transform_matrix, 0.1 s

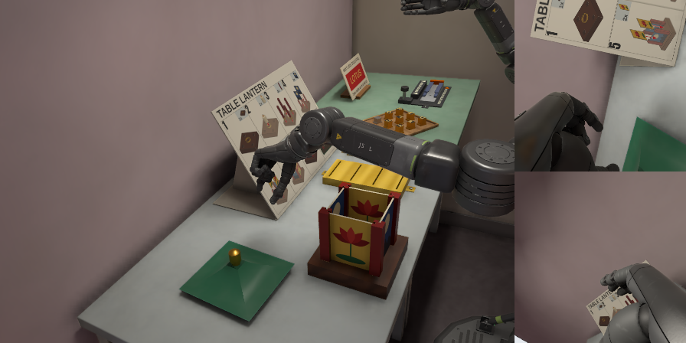R 443 -251 492, 17 99 2, 99 -17 3, 96, tips 15 -12 123, 21 106 124, 4 106 125, -13 107 122, -28 104 102. L 624 455 202, 27 40 -88, -85 53 -2, 29, tips 15 -16 125, 15 -77 125, 6 -44 74, -10 -40 66, -21 -39 59. Base. Camera 199 1169 725, 46 -74 -49, -87 -48 -9
right matrix: -0.032 0.986 0.165 0.443 -0.020 -0.166 0.986 -0.251 0.999 0.029 0.025 0.492; gripper: 0.096; thumb: 0.015 -0.012 0.123; index: 0.021 0.106 0.124; middle: 0.004 0.106 0.125; ring: -0.013 0.107 0.122; little: -0.028 0.104 0.102
left matrix: -0.458 -0.848 0.267 0.624 -0.749 0.530 0.399 0.455 -0.479 -0.017 -0.877 0.202; gripper: 0.029; thumb: 0.015 -0.016 0.125; index: 0.015 -0.077 0.125; middle: 0.006 -0.044 0.074; ring: -0.010 -0.040 0.066; little: -0.021 -0.039 0.059
base: 0.000 0.000 0.000

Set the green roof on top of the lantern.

right matrix: -0.033 0.986 0.165 0.443 -0.020 -0.165 0.986 -0.251 0.999 0.029 0.025 0.492
left matrix: -0.331 -0.922 0.199 0.644 -0.799 0.386 0.461 0.500 -0.502 -0.007 -0.865 0.186; thumb: 0.015 -0.017 0.125; index: 0.016 -0.076 0.125; little: -0.021 -0.040 0.059
